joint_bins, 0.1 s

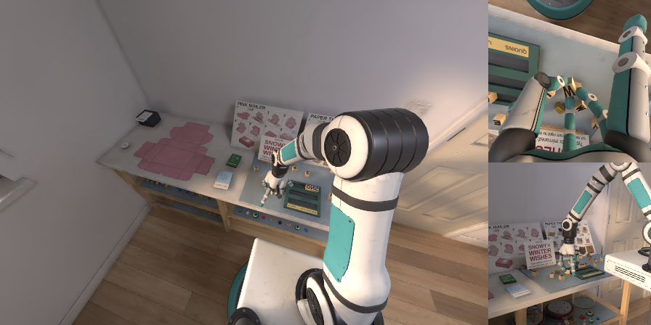R joints -25 27 121 1 33 -27, 453 190 78, -3 0 -100, 63 78 -2, 25, tips 0 -19 147, 105 -34 136, 11 15 147, -13 19 147, -100 -32 140. Torso joints 688. Base. Camera 13 211 827, 59 19 -78, 30 -95 0

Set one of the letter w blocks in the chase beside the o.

139 131 121 129 135 132 16 128 128 128 128 128 128 128 128 128 128 128 128 127 128 128 128 128 128 128
